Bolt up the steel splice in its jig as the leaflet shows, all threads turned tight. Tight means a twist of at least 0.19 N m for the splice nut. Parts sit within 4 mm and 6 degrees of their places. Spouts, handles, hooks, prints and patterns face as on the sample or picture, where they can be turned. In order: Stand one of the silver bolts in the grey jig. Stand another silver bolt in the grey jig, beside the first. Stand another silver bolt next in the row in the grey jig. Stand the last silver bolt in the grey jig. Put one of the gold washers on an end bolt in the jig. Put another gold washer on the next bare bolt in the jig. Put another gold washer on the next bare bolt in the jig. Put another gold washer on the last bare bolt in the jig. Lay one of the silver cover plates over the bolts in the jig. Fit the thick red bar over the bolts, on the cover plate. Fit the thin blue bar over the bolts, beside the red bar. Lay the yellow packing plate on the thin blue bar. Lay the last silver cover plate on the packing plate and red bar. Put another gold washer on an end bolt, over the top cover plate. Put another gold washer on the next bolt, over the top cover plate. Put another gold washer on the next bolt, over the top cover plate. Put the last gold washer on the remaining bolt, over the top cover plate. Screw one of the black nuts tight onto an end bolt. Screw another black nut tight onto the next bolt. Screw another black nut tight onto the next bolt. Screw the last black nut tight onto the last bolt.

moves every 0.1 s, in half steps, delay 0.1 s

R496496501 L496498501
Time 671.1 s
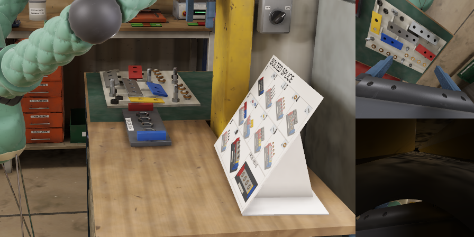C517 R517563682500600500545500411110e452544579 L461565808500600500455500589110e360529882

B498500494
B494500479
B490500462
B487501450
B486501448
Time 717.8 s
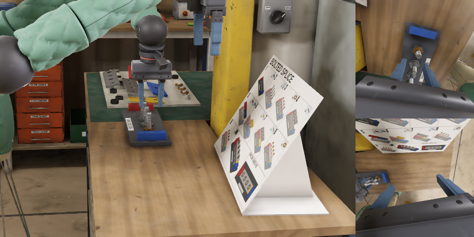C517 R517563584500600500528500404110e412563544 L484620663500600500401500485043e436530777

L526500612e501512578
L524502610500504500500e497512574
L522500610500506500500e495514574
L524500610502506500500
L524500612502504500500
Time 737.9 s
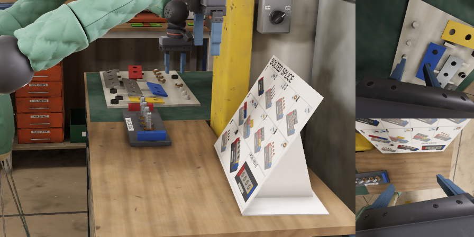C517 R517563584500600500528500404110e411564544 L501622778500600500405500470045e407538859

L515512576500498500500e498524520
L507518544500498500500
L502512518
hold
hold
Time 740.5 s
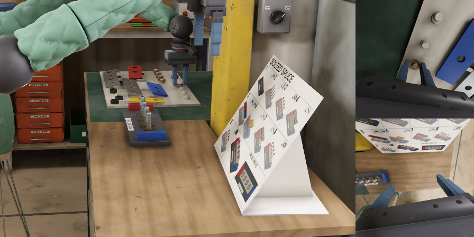C517 R517563584500600500528500404110e411564544 L505638795500600500406500467028e406548867

L494448488
L485440458500502500500
L475452428500504500500e519472462
L468468407500504500500e529472451
L468480401500504500500e533480451
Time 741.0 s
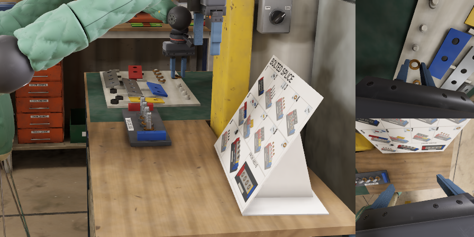C517 R517563585500600500528500404110e411564544 L502629787500600500405500468028e406542863

L468486399498506500500e537484447
L468486403498506500500
L468484403500506500500
L468484399500504500500
L466484397498504500500e539484433
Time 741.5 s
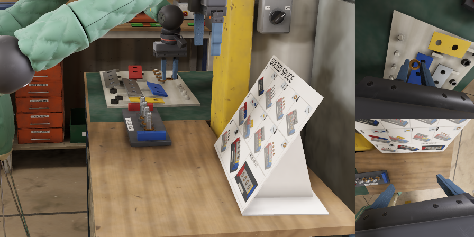C517 R517563585500600500528500404110e411564544 L495625760500600501404500473028e412536851

L466484397498506500500
L466482399500506500500
L466484401500504500500
L468484401500504500500e535488423
L468486399498506500500e533488419
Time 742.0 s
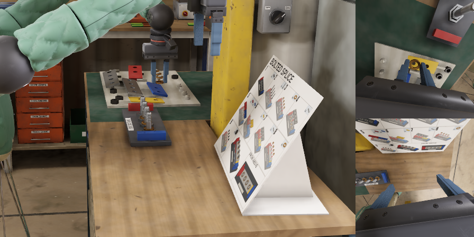C517 R517563584500600500528500404110e411564544 L487621733500600501403500477028e419530835

L466484399498506500500
L466484399500506500500
L468486403500504500500
L470492411498504500500
L477500434498504498500e523504440
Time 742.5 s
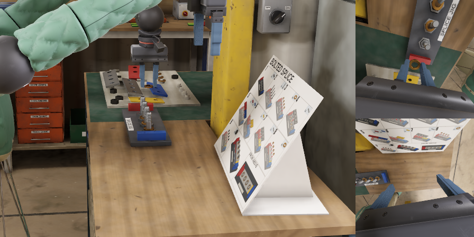C517 R517563584500600500528500404110e411564544 L479618706500600501402500482028e425526815

L487510462e519506456
L494508486
hold
hold
hold
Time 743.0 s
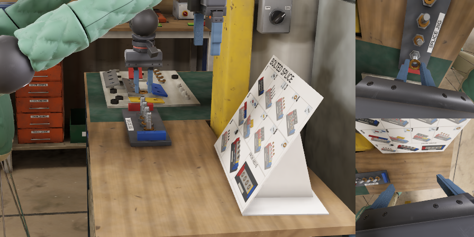C517 R517563585500600500528500404110e412563544 L476620696500600500401500484028e428525807

hold
hold
hold
L496496500
hold
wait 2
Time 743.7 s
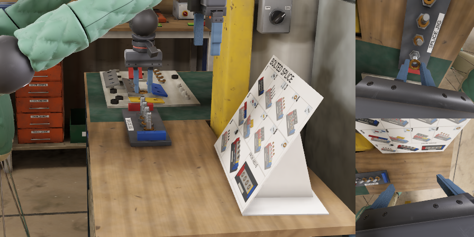C517 R517563584500600500528500404110e411564544 L476619696500600500401500484028e428525807

L498510504
L498522504
L498532504
L498534502
L496546502
L496554500e526530482
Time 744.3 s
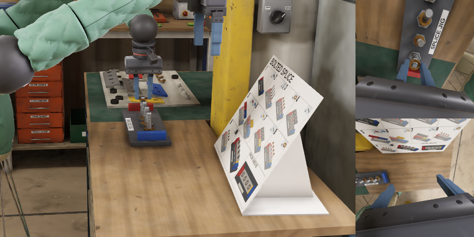C517 R517563584500600500528500404110e412564544 L476626696500600500401500484028e430528807

L498546502e522526482
L498528502500500500500
L496512502
hold
hold
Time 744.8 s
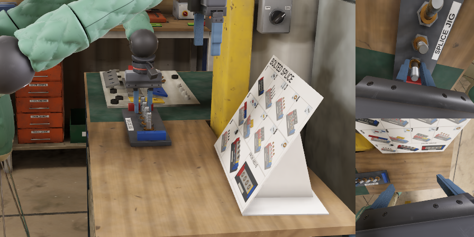C517 R517563584500600500528500404110e411564544 L476636696500600500401500484028e432531805

hold
L498500500500500500515
hold
hold
L498498502
L496492504500500500527
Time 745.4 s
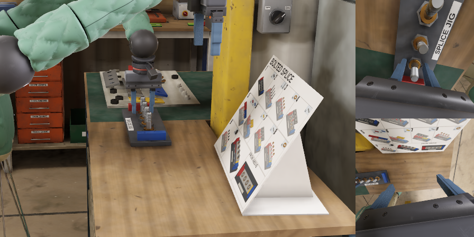C517 R517563584500600500528500404110e412564544 L476636696500600500401500484043e433531805

L492474514
L487458532500500498500
L477458562500500496500
L466472589500500494500e459478569
L462482605502500494500e453478579
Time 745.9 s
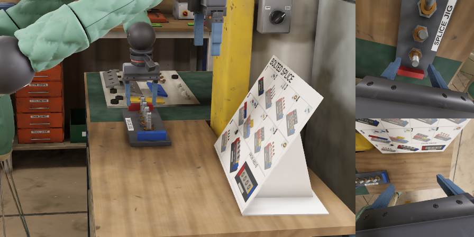C517 R517563584500600500528500404110e412564544 L473630703501600500401501484070e428528812

L460484605502500494500e451484581
L462486605502500494500e449492583
L462486605502498494500e445494583
L460486605502498494500e441496583
L460486603502500494500e439500583
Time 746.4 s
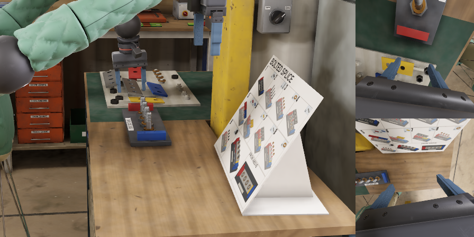C517 R517563584500600500528500404110e411564544 L464627730507600501402508483070e412522836

L460486605502500494500e434504585
L462486605502500494500e429508583
L462486605502500494500e425514581
L460486605502500494500e421518581
L460486605502500494500e417522581
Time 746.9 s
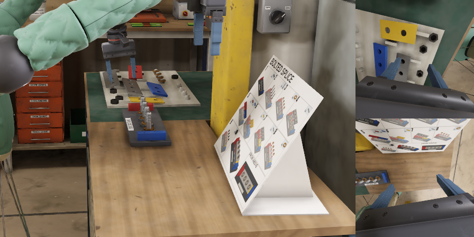C517 R517563585500600500528500404110e412564544 L454624757513599502402513483070e391523860

L460486603502498494500e415528577
L462486601502498494500e413536576
L462486603502500494500e407542574
L462486603502500494500e405548570
L460488603502500494500e401556568
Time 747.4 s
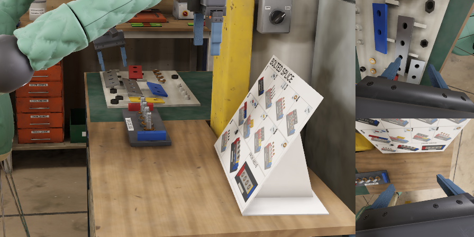C517 R517563585500600500528500404110e412564544 L444621784519598503403519483070e364531882

L462488601502500494500e403562562
L466492595502500494500
L475502568e445568543
L485512540502498498500e479560530
L492510516e502534514
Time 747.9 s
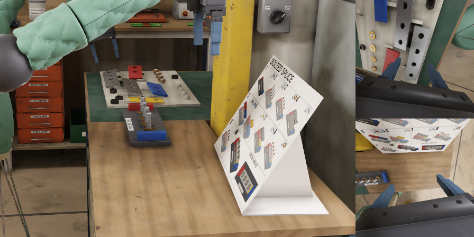C517 R517563585500600500528500404110e412564544 L435619808525597503405525483070e338549899

hold
hold
L496498502
hold
hold
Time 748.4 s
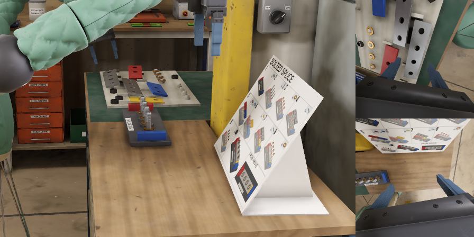C517 R517563584500600500528500404110e412564544 L434621810525597505405525483070e337554901

L498500502
hold
L498498502
L498498502
hold
hold
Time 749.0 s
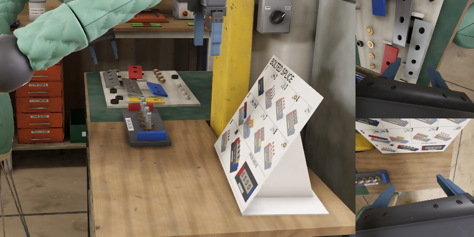C517 R517563584500600500528500404110e412564544 L435621810525597505405525483070e337554901

L504522502
L510548502
L514566504e540536509
L514566504e542542509
L510552504
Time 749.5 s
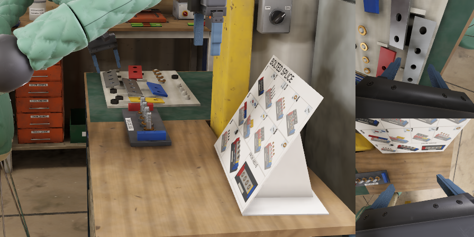C517 R517563584500600500528500404110e412564544 L437632811524597505405525483070e341558902

L506530502
L502512500
L498502500
hold
L498498502500502500460
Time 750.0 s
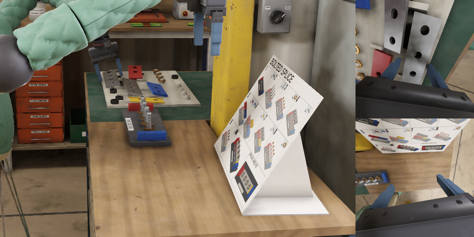C517 R517563584500600500528500404110e412564544 L439638811525597505405525483070e345562903

L498498502500502500460
L498498502500500500460
L498498502500500500460
L498498502500500500490
L498498502500500500490
L498498502500500500490
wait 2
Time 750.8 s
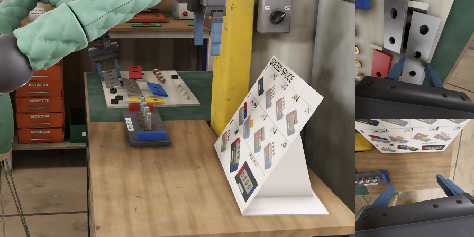C517 R517563584500600500528500404110e412564544 L439638811524597504404524484054e345562903

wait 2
L498470500
L500444494
L509432466500500500500e532452475
L517438434498500502500e567432457
L524458410498500504500e597428442
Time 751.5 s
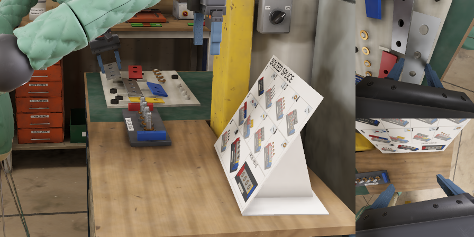C517 R517563585500600500528500404110e412564544 L440628806523597504404524483054e347557901

L528476397498500504500e609432436
L530488393498500504500e617440428
L528488395498500504500e613450424
L528486395498502504500e611456420
L528486394498502504500e607460416
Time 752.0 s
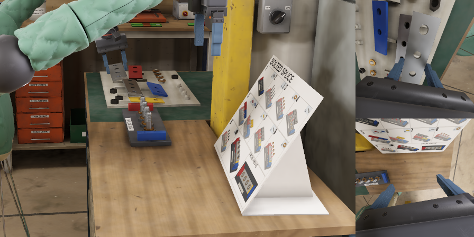C517 R517563585500600500528500404110e412564544 L448624779518598503403519483054e372540885

L528486394498500504500e603466412
L530486395498500504500e595474412
L530486397498500506500e590478410
L528486397498502506500e586484410
L528486395496500504500e584488405
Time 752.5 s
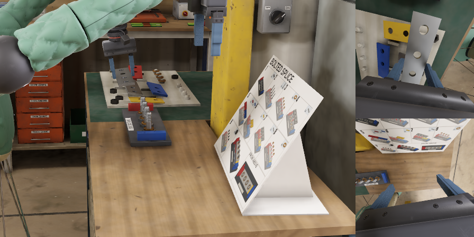C517 R517563584500600500528500404110e412564544 L457622751513599502402513483054e396531863

L528486397496500504500e576492407
L528484395498500504500e574496403
L530484395498502504500e572502403
L530486395498502504500e568506401
L530486395498500504500e564510401
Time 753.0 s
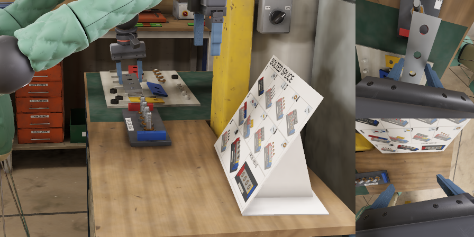C517 R517563584500600500528500404110e411564544 L465620723508600500402508484054e415527838

L528486395498500504500e560514399
L528484397498500504500e556516401
L528486399498500504500e552518401
L530486395496500504500e552524397
L530486397496502504500e546526399
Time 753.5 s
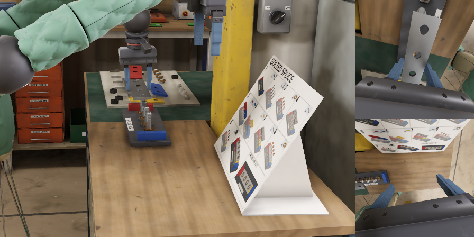C517 R517563584500600500528500404110e411564544 L473618695503600499401503483054e428529813

L526490408498502504500e540528403
L519500434e533528425
L509508464498500502500e523524454
L502504488e516518476
hold
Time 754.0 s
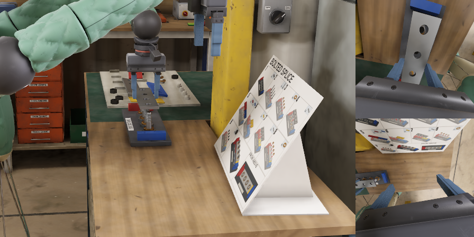C517 R517563584500600500528500404110e412564544 L479619676500600498401499484054e436533794

hold
hold
hold
hold
hold
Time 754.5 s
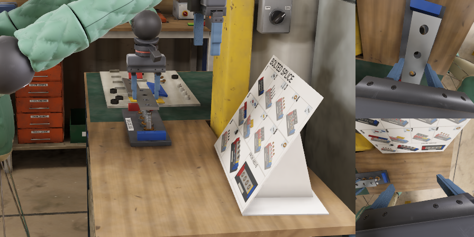C517 R517563584500600500528500404110e411564544 L479619676500600498401500484054e436534794

L498492502
hold
hold
hold
L498506500
L498518502
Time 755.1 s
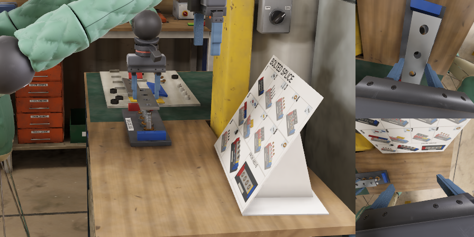C517 R517563584500600500528500404110e411564544 L479619676500600497401500484054e436534794

L498524502
L498526502
L496538502
L496546502500500498500
L496538500
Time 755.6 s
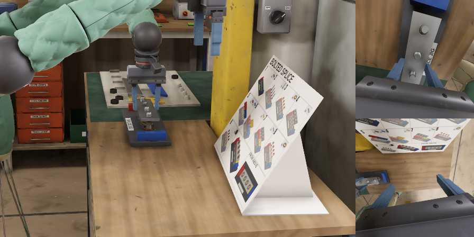C517 R517563584500600500528500404110e411564544 L479629676500600497401500484054e439537793

L496524500
L496506500
L498496502
hold
hold
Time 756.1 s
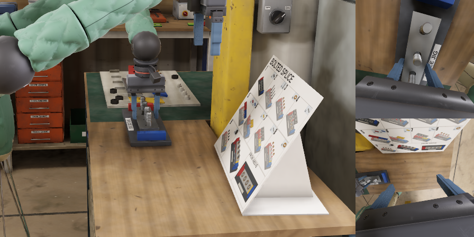C517 R517563584500600500528500404110e411564544 L479634676501600498401500484054e440540793

L498500502500500500513
hold
hold
hold
L496494502500498500503
L496476512500492500500
